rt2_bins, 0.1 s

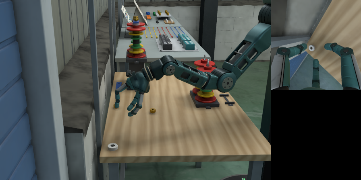R 709 -148 137, 44 -14 -89, -80 39 -46, 57, tips 0 -37 153, 32 18 152, -32 18 153. Base. Camera 1228 913 650, -44 -83 -35, -88 47 -1

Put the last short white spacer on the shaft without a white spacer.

0 128 128 121 128 128 128 156 128 128 128 128 128 128 128 128 128 128 128 128
